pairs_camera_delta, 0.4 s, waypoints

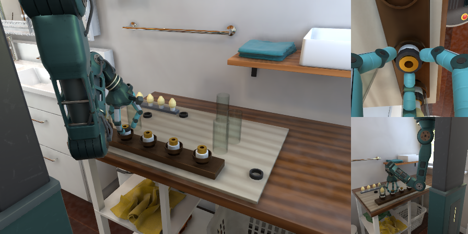R -179 34 951, 4 89 44, -92 21 -33, 38, tips 0 -30 151, 22 13 151, -23 13 151. Base. Camera 528, -4 -90 -44

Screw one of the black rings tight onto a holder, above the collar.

position x=+3 y=-14 z=-6 rotation rx=+0.0 ry=-0.4 rz=-0.2 grip=-4 thumb thumb_x=+0 thumb_y=+1 thumb_z=+0 index index_x=-3 index_y=-2 index_z=-1 middle middle_x=+1 middle_y=-1 middle_z=+0 | base forward=+0 left=+0 turn_left=+0.0
